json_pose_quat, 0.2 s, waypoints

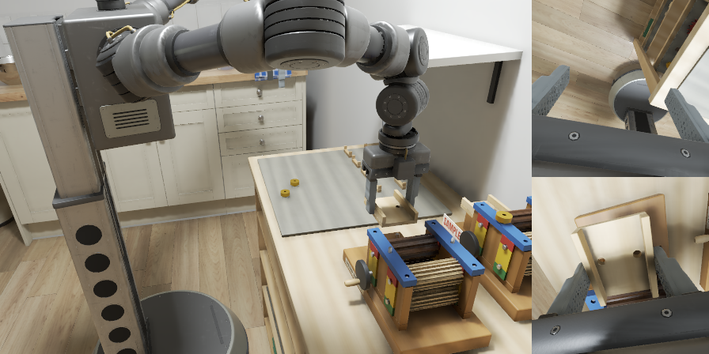R 495 -490 157, 0 1 -100, 98 -18 -1, 70. L 551 310 220, 0 0 -100, 0 -100 0, 110. Base. Camera 68 -1049 575, 27 85 -46, 95 -32 -5
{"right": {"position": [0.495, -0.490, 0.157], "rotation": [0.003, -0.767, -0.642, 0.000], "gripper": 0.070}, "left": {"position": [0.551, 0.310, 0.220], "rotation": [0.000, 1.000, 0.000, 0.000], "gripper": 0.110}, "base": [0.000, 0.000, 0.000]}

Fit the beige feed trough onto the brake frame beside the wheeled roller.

{"right": {"position": [0.498, -0.496, 0.127], "rotation": [-0.001, -0.761, -0.649, 0.002], "gripper": 0.060}, "left": {"position": [0.552, 0.310, 0.220]}}
